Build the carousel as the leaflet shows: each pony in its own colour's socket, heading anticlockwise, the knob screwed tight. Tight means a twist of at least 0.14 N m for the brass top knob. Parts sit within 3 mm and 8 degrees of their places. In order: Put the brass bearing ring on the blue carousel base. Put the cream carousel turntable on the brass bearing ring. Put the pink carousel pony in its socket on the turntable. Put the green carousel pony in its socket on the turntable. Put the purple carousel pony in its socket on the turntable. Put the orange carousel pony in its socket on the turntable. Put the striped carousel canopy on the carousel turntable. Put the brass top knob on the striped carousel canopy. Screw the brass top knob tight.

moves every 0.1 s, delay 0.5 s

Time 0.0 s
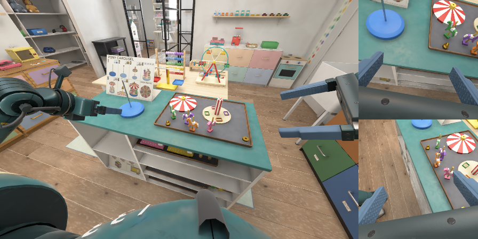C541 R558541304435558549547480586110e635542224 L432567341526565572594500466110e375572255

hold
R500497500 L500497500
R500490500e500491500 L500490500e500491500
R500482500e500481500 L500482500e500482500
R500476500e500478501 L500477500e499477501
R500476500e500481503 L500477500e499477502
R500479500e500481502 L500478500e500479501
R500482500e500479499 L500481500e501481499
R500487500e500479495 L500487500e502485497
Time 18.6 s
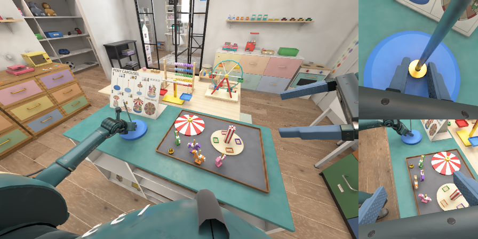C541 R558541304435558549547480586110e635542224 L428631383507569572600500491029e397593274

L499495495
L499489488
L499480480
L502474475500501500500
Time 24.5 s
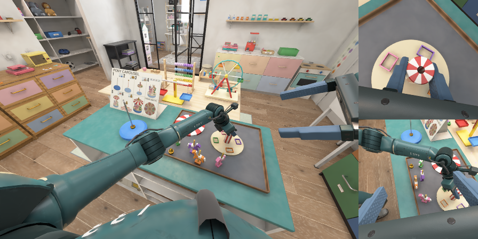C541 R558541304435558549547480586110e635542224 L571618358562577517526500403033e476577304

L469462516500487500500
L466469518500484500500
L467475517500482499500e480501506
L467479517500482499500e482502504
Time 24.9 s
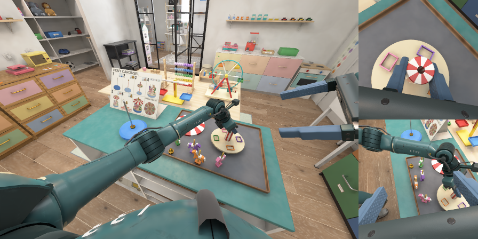C541 R558541304435558548547480586110e635542224 L570611358562577517527500404033e475576305

L466482517500482500500e484500504
L465483518500481500500
L465484518500481500500
L464485517500482500500
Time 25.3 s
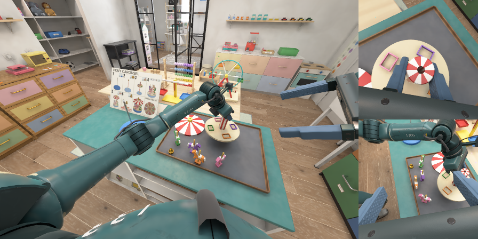C541 R558541304435558548547480586110e635542224 L558595364557577528544500410033e466573310

L464485516500482500500
L464485515500481500500e483491506
L464484514500482500500e481487508
L462484513500482501500e478484508
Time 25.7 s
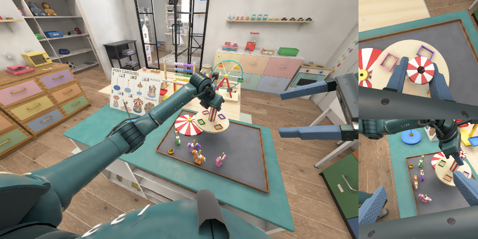C541 R558541304435558549547480586110e635542224 L543587372548577543567500426033e458574312

L461485511500482501500e479483507
L461485510500481500500e479482506
L461485509500481500500e480482505
L461485508500482500500e480482504
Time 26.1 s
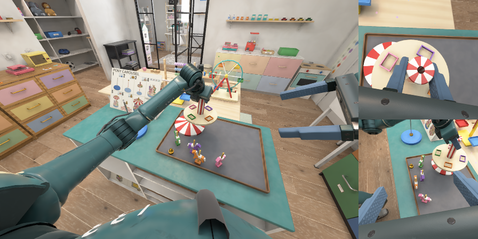C541 R558541304435558548547480586110e635542224 L528580379534577554585499447033e451572314

L461485506500482500500e479478504
L460485505500481500500e478475503
L460485504500481500500e480474502
L461485503500482500500e482479500
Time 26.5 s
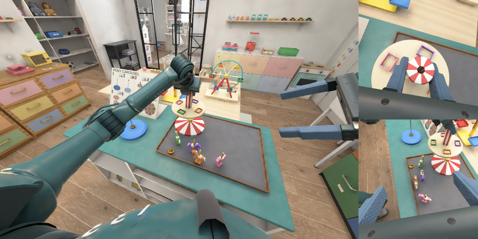C541 R558541304435558549547480586110e635542224 L511574384518577562596500472033e442564317

L460485501500482500500e482479499
L460485500500482500500e481475498
L460485499500482500500e481473497
L460486498500481500500e484479497
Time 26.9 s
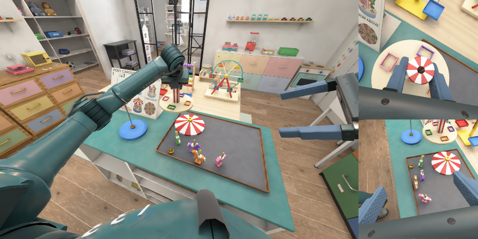C541 R558541304435558548547480586110e635542224 L494568387500577564600500500033e433555319

L460486497500481500500e487480496
L460487497500482500500e485479494
L460487496500482500500e485479493
L460488496500481500500e487482493
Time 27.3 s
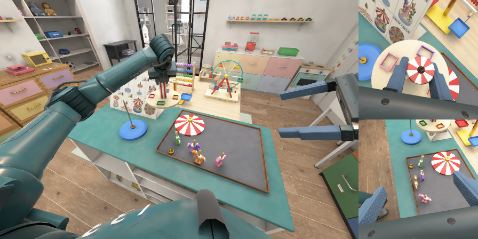C541 R558542304435558549547480586110e635542224 L476562387483577562596500527033e425546318

L459489496500482500500e487485493
L455493495500483501500e484485491
L453496495500484500500e481488489
L457504496500487500500e482497490
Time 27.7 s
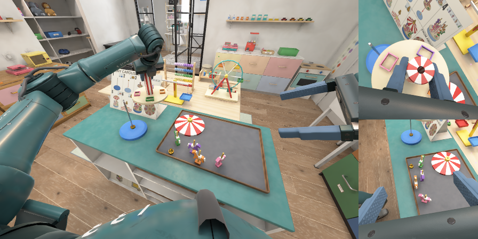C541 R558541304435558549547480586110e635542224 L459556386467577555585500552033e418536316

L466512497500492500500e484504492
L479516499500496501500
L491514500
L498509500500500500500
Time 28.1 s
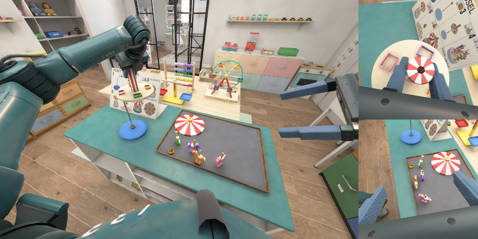C541 R558541304435558549547480586110e635542224 L441553384453577544568500573033e412529313

L500504499
hold
L500501500
hold
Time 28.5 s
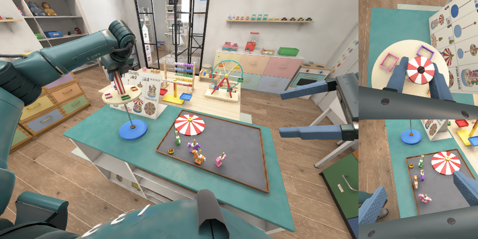C541 R558541304435558548547480586110e635542224 L426557383447576537557500582033e405529309

hold
hold
L501500500
L500502500
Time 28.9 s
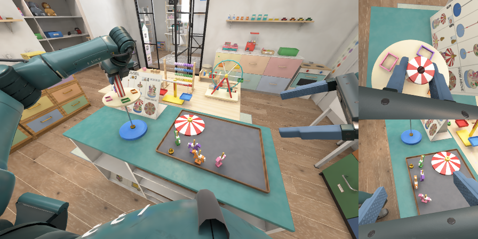C541 R558541304435558549547480586110e635542224 L425559383447577537557500582033e404531309

L500504500
L499505500
L499505501
L500505501
L500505500
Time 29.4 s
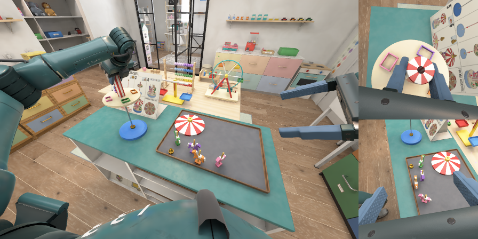C541 R558541304435558549547480586110e635542224 L425560383447577537557500582033e404531309

L500505500
L500505500
L500505500
L500505499
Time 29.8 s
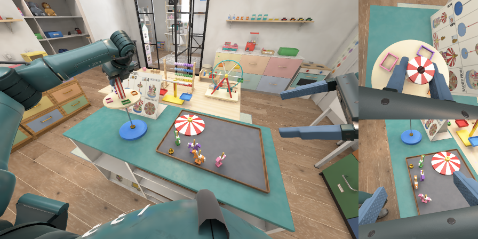C541 R558541304435558548547480586110e635542224 L425562383447577537557500582033e404532309

L501505499
L501505500
hold
hold
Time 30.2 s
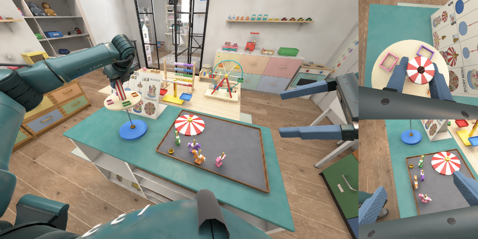C541 R558541304435558548547480586110e635542224 L425564384447577537557500582033e403533309

hold
L500507500
L500515500
L500527500
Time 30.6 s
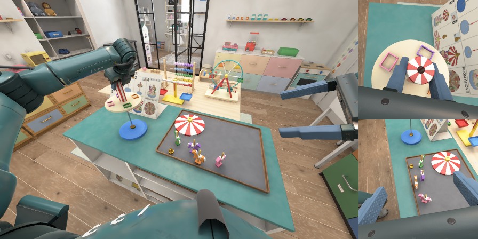C541 R558541304435558549547480586110e635542224 L425567383447577537557500582033e403534309

L500535500
L501541500
L500543500
L501544501
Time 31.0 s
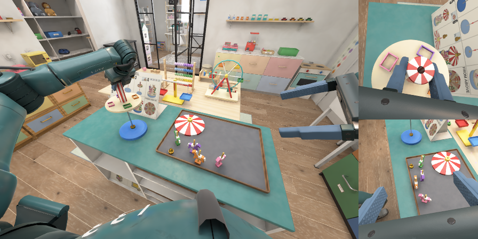C541 R558541304435558549547480586110e635542224 L425568384447577537557500582033e403535309

L500543501
L500539501500500501500
L500534501
L500526501
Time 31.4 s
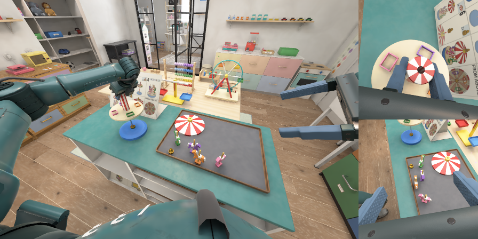C541 R558541304435558549547480586110e635542224 L425583384447577537557500582033e402541308

L500517500
L500509500e502502501
L500505501500500500500e502500501
Le502497502
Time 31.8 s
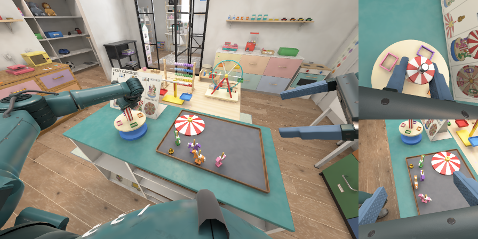C541 R558541304435558549547480586110e635542224 L425602384447577536557501582033e404548309

hold
L501500501
hold
L500500500
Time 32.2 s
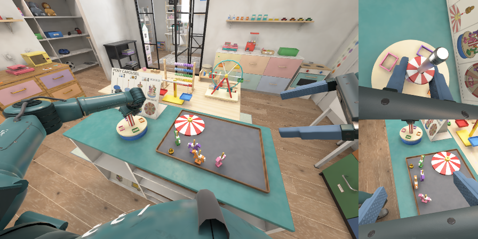C541 R558541304435558549547480586110e635542224 L425611383447577536557501582033e405552309

hold
hold
hold
L500500501500500500513
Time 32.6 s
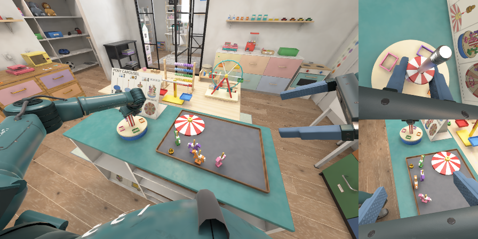C541 R558541304435558549547480586110e635542224 L425611383447577536557501582033e405551309

hold
hold
L500500499
hold
hold
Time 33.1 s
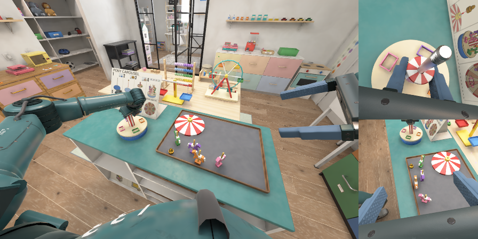C541 R558541304435558549547480586110e635542224 L424611383447577536557500582033e405551309

hold
hold
hold
L500501500
hold
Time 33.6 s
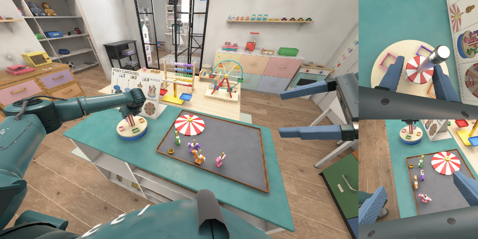C541 R558541304435558549547480586110e635542224 L425611383447577536557500582046e405551309

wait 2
L504494497
L509487494
L517476489
L523469485500501500500
L532468483500504500500
L538472483500509500500
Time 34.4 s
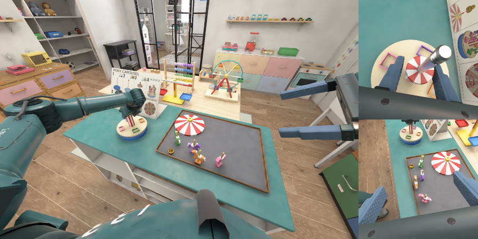C541 R558541304435558549547480586110e635542224 L424611383447577536557500582046e405551309

L540480486500514500500
L538487489500516500500
L537494491499517501500
L536497493499518501504
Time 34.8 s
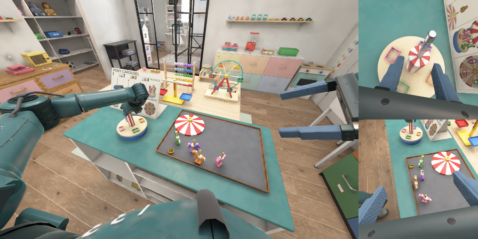C541 R558541304435558549547480586110e635542224 L431602379447576537558500582046e405548309

L535498494500519500500e505495503
L535499494500519499500
L536501493500518500500
L536503492500518500500
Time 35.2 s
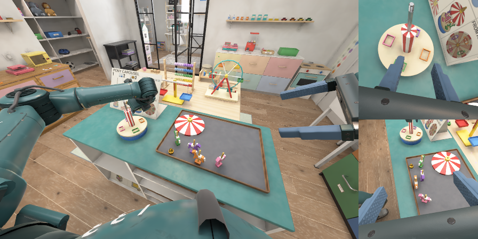C541 R558541304435558548547480586110e635542224 L448593373455576546572500570046e407545311

L535503491500518500500
L535502490500518500500
L534502489500518500500
L534502487500518500500
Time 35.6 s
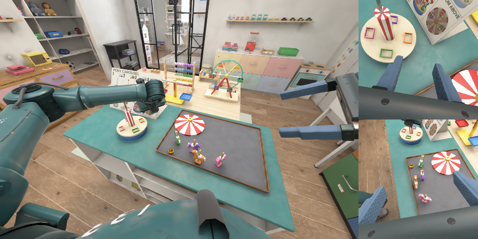C541 R558541304435558548547480586110e635542224 L463591370469577557588500547050e410543313

L533503485500518500500e507498503
L533503484500518499500
L531502482500518499500
L530502480500518500500
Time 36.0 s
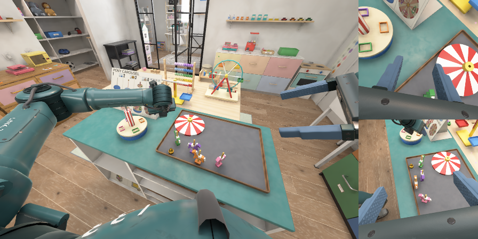C541 R558541304435558549547480586110e635542224 L479592366485576563598501522050e414544315

L530502479500519500500
L530502478500519500500
L528502477500518500500
L527502476500518500500e507500502
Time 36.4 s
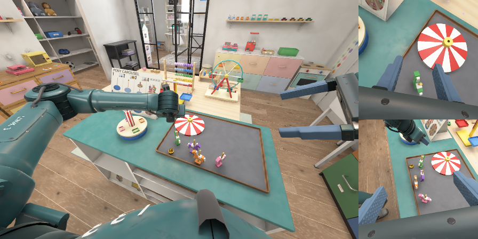C541 R558541304435558549547480586110e635542224 L493593360503576565600500495050e417544316

L526503474500518500500e507499502
Re501501500 L525502474500518500500e508500502
L526503473499518500500e508499503
L526504474499518500500
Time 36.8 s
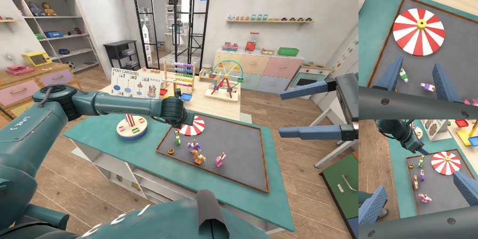C541 R558541304435558548547480586110e635542224 L506594351521576561595500468050e420545317

L526505475500518500500
L526507474500518500500
L529510475500518500500
L531514477500517500500
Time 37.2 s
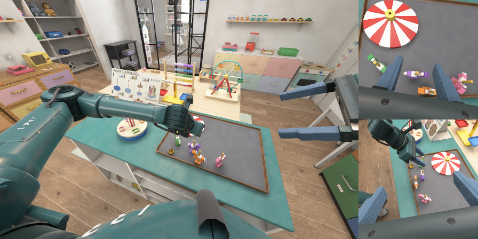C541 R558542304435558549547480586110e635542224 L518596340536576554583501444050e424546318

L531518483500514500500e524509502
L528521489500510499500e523509501
L521518496500506499500
L513514500
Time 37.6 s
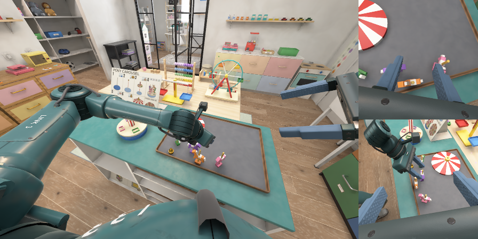C541 R558541304435558549547480586110e635542224 L529597328549577542564501423050e429546319

L506507502
L502503501
hold
L500500500
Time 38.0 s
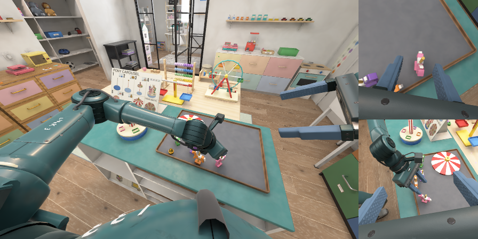C541 R558541304435558549547480586110e635542224 L542605321557576531547501412050e439550320

hold
hold
L503506500
L506511501500500500474
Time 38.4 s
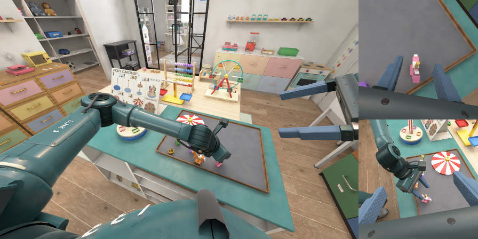C541 R558542304435558548547480586110e635542224 L546609321558576529545500411050e442553320

L508513502
L507511503
L505507502
L502503501
hold
L500501500
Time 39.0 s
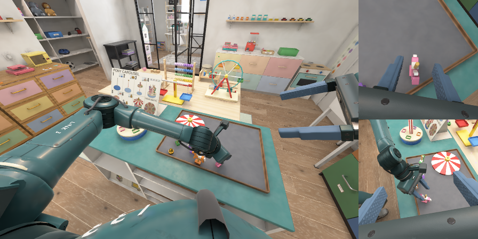C541 R558541304435558549547480586110e635542224 L547611321558576529545500411049e443555320

L500501500499500500476
L500500500
hold
hold
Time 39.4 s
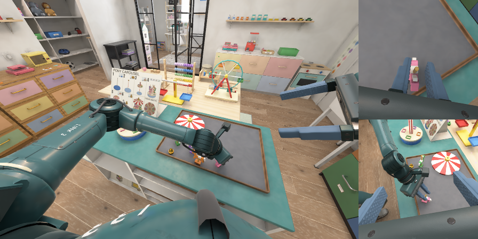C541 R558541304435558549547480586110e635542224 L549614322558576529545500411024e445557319

hold
hold
hold
hold
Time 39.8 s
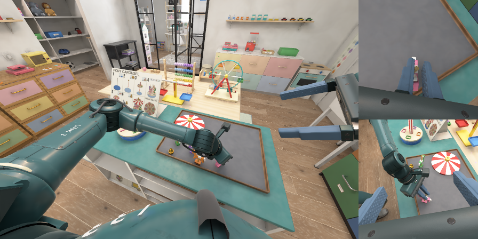C541 R558541304435558549547480586110e635542224 L549615322558577529545499411009e445557319

L500492500
L500482500
L497468501500499500500e497478504
L493457503500497500500
L483453506499494500500
